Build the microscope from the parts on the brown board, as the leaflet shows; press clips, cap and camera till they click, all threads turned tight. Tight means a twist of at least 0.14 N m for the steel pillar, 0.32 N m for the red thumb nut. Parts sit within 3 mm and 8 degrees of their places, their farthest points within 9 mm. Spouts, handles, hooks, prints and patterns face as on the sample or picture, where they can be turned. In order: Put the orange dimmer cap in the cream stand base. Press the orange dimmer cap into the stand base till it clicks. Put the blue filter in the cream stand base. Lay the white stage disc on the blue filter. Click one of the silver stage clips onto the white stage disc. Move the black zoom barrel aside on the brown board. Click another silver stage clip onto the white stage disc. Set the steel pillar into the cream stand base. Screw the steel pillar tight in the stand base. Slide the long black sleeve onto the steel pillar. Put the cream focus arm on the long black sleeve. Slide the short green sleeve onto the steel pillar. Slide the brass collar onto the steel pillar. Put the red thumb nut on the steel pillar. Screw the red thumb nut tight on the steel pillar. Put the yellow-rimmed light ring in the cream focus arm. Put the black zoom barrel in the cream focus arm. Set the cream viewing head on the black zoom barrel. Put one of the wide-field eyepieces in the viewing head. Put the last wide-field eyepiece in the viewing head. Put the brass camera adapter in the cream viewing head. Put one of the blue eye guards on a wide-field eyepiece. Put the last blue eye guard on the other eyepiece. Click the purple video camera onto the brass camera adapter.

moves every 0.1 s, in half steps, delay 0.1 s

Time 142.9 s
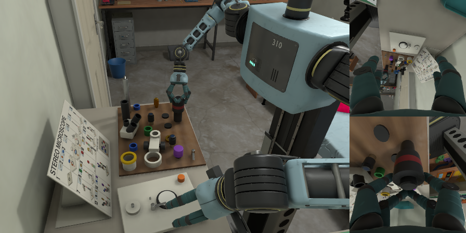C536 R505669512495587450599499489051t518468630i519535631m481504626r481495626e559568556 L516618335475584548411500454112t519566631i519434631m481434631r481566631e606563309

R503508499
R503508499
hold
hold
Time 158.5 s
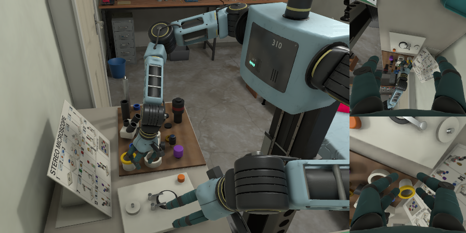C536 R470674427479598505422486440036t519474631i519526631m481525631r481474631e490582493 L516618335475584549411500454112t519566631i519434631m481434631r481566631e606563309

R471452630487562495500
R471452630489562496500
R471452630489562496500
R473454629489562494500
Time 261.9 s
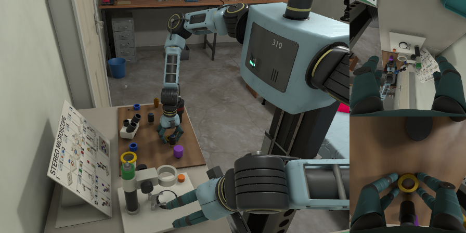C536 R496698480500600500596500528036t518474631i519526631m481526631r481474631e507587530 L516618335475584548411500454112t519566631i519434631m481434631r481566631e606563309

Rt500504500i500495500m500496500r500505500
Rt500504500i500495500m500496500r500505500
Rt500504500i500495500m500496500r500505500
R502500501t500502500i500495500m500496500r500505500
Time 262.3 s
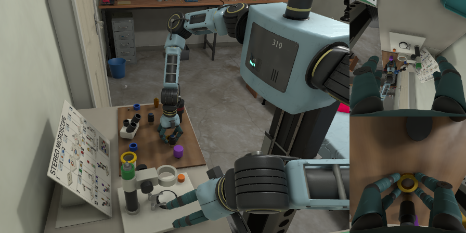C536 R496698480500600500596500528027t518479631i519521631m481521631r481479631e507587530 L516618335475584548411500454112t519566631i519434631m481434631r481566631e606563309

Rt500499500i500499500m500499500r500505500
Rt500502500i500496499m500497499r500503499
Rt500508498i500487496m500488496r500512496
Rt500514495i500479491m500480492r500520491
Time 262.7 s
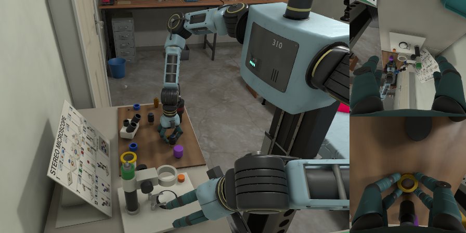C536 R496698480500600500596500528025t518479631i519521631m481520631r481481631e507587530 L516618335475584548411500454112t519566631i519434631m481434631r481566631e606563309

Rt500515494i500477490m500478491r500522490
Rt500513495
hold
hold
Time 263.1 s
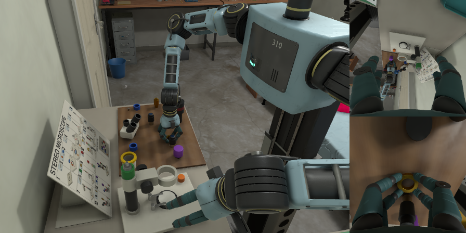C536 R496698480500600500596500528020t519482630i519518631m481518630r481483630e507587530 L516618335475584548411500454112t519566631i519434631m481434631r481566631e606563309

R502486501
R502470501
R502442501499502502500
R502418501
R500394496500504500500
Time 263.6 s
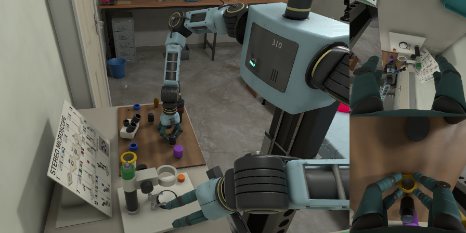C536 R496692480500600500596500528020t519482630i519518631m481518630r481483630e509583535 L516618335475584549411500454112t519566631i519434631m481434631r481566631e606563309

R497380486
R489382462500504500500
R480392435500504500500
R470412408e448486451
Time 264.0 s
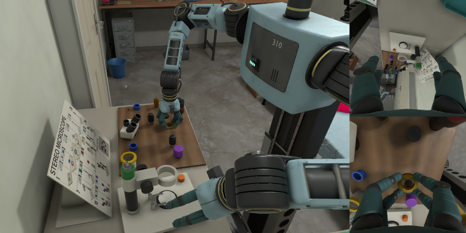C536 R495673476499600499597501526020t519482630i519518631m481518630r481483630e512577538 L516618335475584548411500454112t519566631i519434631m481434631r481566631e606563309

R466430391501504498500e429488427
R463440382501504498500
R464444380500506500500
R464444378
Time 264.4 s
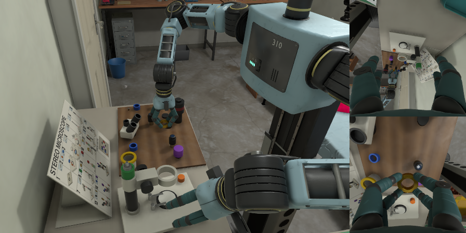C536 R489661458500600500597500524020t519482630i519518631m481518630r481483630e500576525 L515618335475584548411500454112t519566631i519434631m481434631r481566631e606563309

R466446380499504502500
R464446380499504502500
R464446380
R464444380498504499500
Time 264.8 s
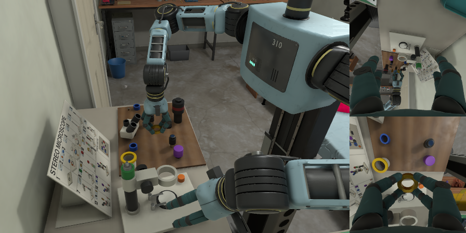C536 R482652437500600501598500521020t519482630i519518631m481518630r481483630e492575507 L516618335475584548411500454112t519566631i519434631m481434631r481566631e606563309

R464446380498504499500
R463446382497506501500e484482383
R463446382
R463444382499504502500
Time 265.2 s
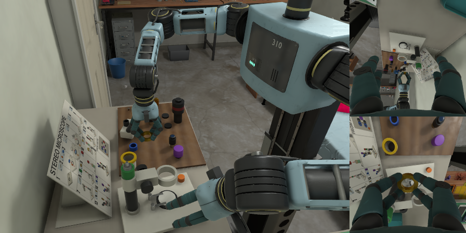C536 R476643417500600501598500518020t519482630i519518631m481518630r481483630e488572488 L516618335475584548411500454112t519566631i519434631m481434631r481566631e606563309

R463444382499504502500
R465452389499504502500
R468462396
R475482418497504503500
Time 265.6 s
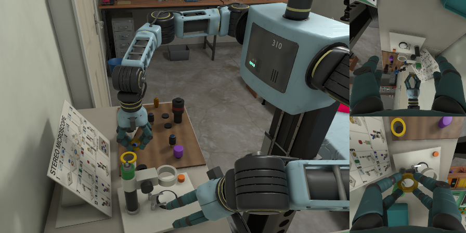C536 R470635396501600501599499516020t519482630i519518631m481518630r481483630e491570467 L516618335475584548411500454112t519566631i519434631m481434631r481566631e606564309

R481502442
R488518468
R492526486
R496520499499500502500
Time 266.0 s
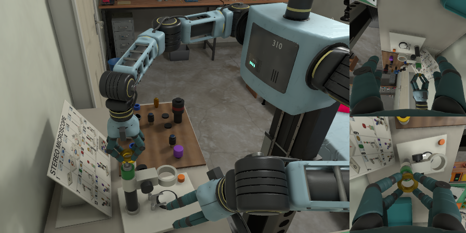C536 R467635386500600500599500515020t519482630i519518631m481518630r481483630e496572457 L516618335475584548411500454112t519566631i519434631m481434631r481566631e606564309

hold
hold
hold
hold
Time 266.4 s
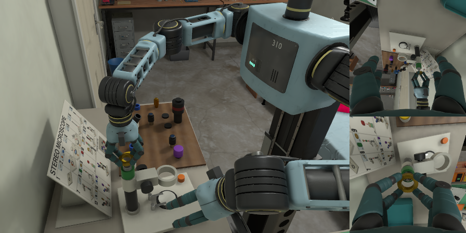C536 R466637386500600500599500515020t519482630i519518631m481518630r481483630e496573456 L516618335475584549411500454112t519566631i519434631m481434631r481566631e606564309

hold
hold
R502498507
hold
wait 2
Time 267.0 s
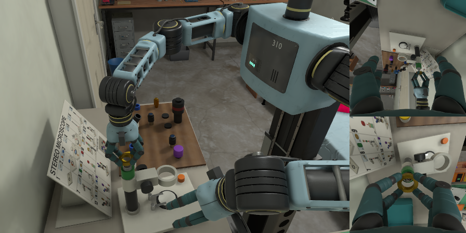C536 R466637386500600500599500515020t519482630i519518631m481518630r481483630e496573457 L516618335475584549411500454112t519566631i519434631m481434631r481566631e606564309

Ri501478491m501480492r501520492
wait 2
R503500503
R503506503
R503510503501500498500
R501512503
R501514503i501478491m501480492r501520492
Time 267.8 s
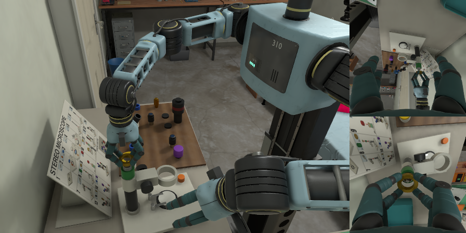C536 R466638386500600500599500515020t519482630i519518631m481517630r481482630e496573456 L516618335475584549411500454112t519566631i519434631m481434631r481566631e606564309

R501514503i501478491m501480492r501520492
R503514503i501478491m501480492r501520492
R502512505i501479491m501480492r501521492
R502512505i501479490m501480491r501521491
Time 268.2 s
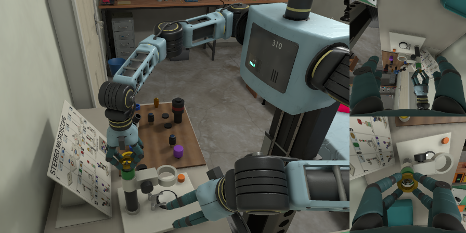C536 R466641386501600501599499515020t519482630i519518631m481517630r481482630e496575456 L516618335475584549411500454112t519566631i519434631m481434631r481566631e606564309

R502512505i501479490m501480491r501521491
R503512503i501479490m501480491r501521491
R503514503i501479491m501480491r501521491
R503512503i501479491m501480491r501521491
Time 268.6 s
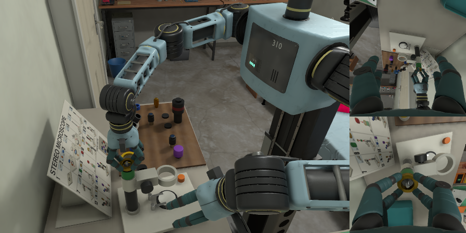C536 R466643386501600501599499515020t519482630i519518630m481517630r481482631e497576455 L516618335475584549411500454112t519566631i519434631m481434631r481566631e606564309

R500508504i501479491m501480491r501521491
Ri501479491m501480491r501521491
Ri501479491m501480491r501521491
Ri501479491m501480491r501521491
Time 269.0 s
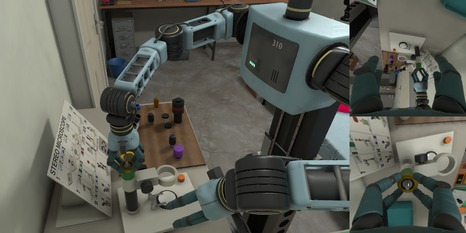C536 R466644386500600500599500515020t519482630i519518630m481517630r481483630e497576455 L516618335475584549411500454112t519566631i519434631m481434631r481566631e606564309

R501498503i502479491m502480491r502520491
Ri502479491m502480491r502520491
Ri502479491m502480491r502520491
R502500505i502479491m502480491r502520491
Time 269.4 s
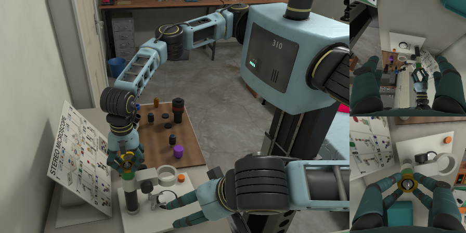C536 R466644386500600500599500515020t519482630i519518630m481517630r481483630e497576455 L516618335475584549411500454112t519566631i519434631m481434631r481566631e606564309

Ri502479491m502480491r502520491
Ri502479491m502480491r502520491
Rt499509497i501484494m501485494r501516494
Rt500503499i500494498m500495498r500505498
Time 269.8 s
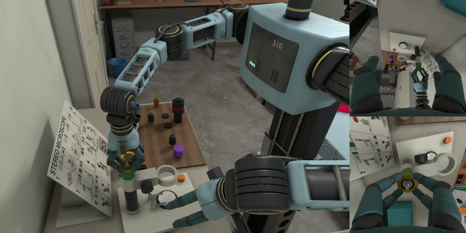C536 R466644386500600500599500515020t519482630i519518630m481517630r481483630e497576455 L516618335475584549411500454112t519566631i519434631m481434631r481566631e606564309

R501498503t500499500i500501500m500501500r500499500
R501496503t500497500i500503500m500503500r500497500
R503494503t500495500i500504500m500504500r500495500
R502486505t500487500i500512500m500513500r500486500
